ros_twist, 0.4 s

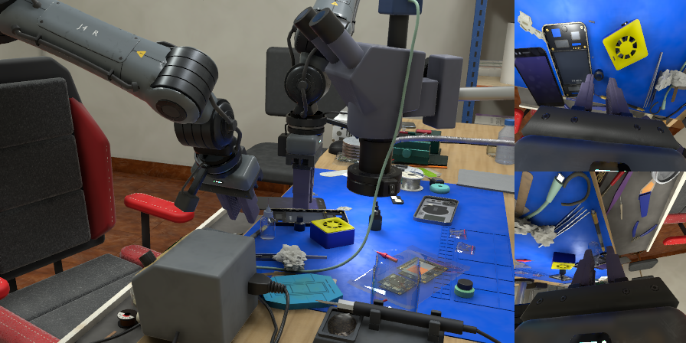R 373 -168 818, -11 56 -82, -98 -20 0, 23. L 406 -39 813, 0 0 -100, 40 -92 0, 25. Base. Camera 946 -873 1160, -59 76 -29, 79 62 2

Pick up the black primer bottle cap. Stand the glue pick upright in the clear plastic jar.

right_twist: {linear: {x: 0.000, y: -0.001, z: -0.075}, angular: {x: 0.00, y: 0.00, z: 0.02}}
right_gripper: {position: 0.020}
left_twist: {linear: {x: -0.011, y: 0.000, z: -0.055}, angular: {x: 0.00, y: 0.00, z: 0.00}}
left_gripper: {position: 0.025}
cmd_vel: {linear: {x: 0.000, y: 0.000}, angular: {z: 0.000}}
